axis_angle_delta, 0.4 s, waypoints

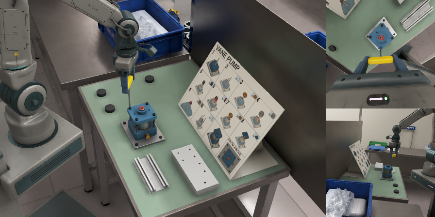R 351 -174 216, -1 -1 -100, -89 -45 1, 69. Base. Camera -438 -954 1047, 60 47 -65, 63 -78 1

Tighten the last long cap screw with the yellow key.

position: 0.3 -1.1 2.5; rotation: 0.01 0.00 1.00 31.7; gripper: 5.9
base: 0.0 0.0 0.0
